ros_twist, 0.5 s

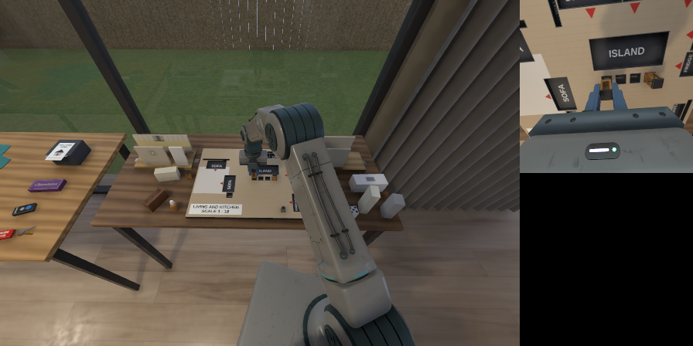R 538 371 64, 0 0 -100, 28 -96 0, 19. Base. Camera -4 173 777, 60 19 -78, 30 -95 0

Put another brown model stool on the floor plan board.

twist: {linear: {x: 0.001, y: -0.001, z: -0.031}, angular: {x: 0.00, y: 0.00, z: 0.00}}
gripper: {position: 0.011}
cmd_vel: {linear: {x: 0.000, y: 0.000}, angular: {z: 0.000}}
